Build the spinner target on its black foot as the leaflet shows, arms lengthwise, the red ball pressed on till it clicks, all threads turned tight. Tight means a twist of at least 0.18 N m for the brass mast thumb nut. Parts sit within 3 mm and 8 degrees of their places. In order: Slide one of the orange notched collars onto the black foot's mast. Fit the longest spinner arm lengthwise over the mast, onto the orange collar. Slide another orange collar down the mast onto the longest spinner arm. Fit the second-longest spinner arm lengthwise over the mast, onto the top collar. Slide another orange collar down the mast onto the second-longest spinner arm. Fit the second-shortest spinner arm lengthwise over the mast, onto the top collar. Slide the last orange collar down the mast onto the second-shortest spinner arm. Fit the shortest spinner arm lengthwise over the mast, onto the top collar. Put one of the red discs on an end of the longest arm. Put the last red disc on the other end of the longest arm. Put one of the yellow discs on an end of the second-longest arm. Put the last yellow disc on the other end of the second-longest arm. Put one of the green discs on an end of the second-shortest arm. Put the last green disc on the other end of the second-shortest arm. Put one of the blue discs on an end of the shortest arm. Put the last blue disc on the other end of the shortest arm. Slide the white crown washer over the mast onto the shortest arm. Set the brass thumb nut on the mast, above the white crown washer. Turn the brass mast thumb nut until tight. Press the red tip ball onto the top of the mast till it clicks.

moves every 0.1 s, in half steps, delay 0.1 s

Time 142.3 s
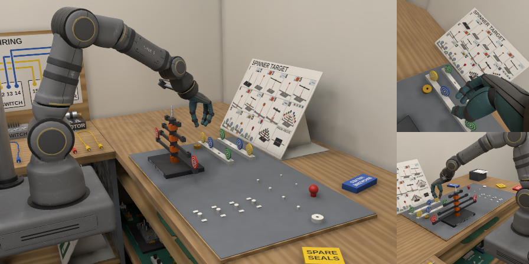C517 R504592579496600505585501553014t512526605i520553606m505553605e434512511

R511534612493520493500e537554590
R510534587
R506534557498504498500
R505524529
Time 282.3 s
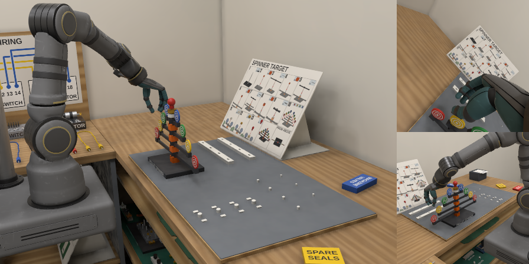C517 R468580593503600502590496543014t513526604i521553606m506553605e420508508

R509374475
R519386450
R528408422500502502500
R534432401
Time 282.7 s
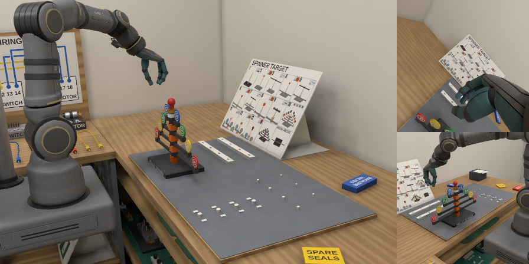C517 R469557590502600501591497542014t513526604i521553606m506553605e414507503

R539460385498502502500
R542478378
R545492374
R545498374498502502500
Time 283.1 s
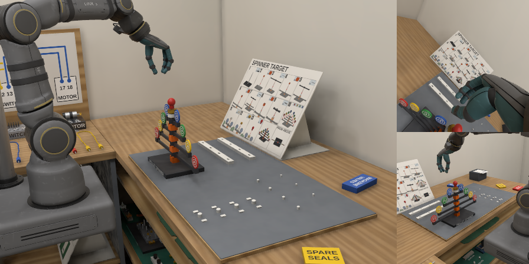C517 R475548570501600501591498541014t513526604i521553606m506553605e403508495

R545504374
R542508376
R540514379498500502500
R537518393
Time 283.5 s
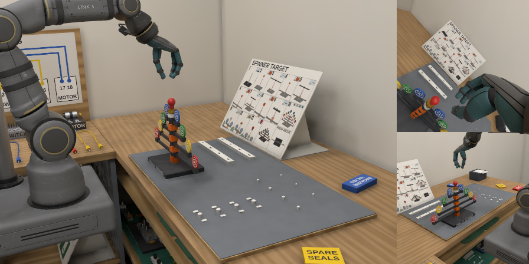C517 R483548547501600501591499541014t513526604i521553606m506553605e396510489

R530522419498502502500
R519520448
R511514475
R505506490498500500500
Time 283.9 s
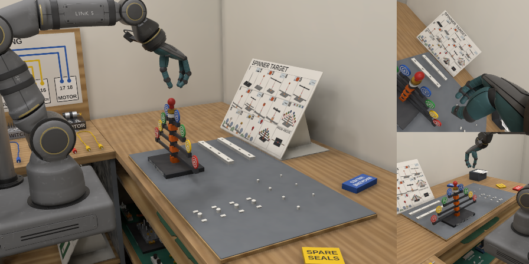C517 R488551531500600501592500540014t513526604i521553606m506553605e394511486

hold
hold
hold
Rt500496500i499503499m500504500
Rt500490500i499509499m500509500
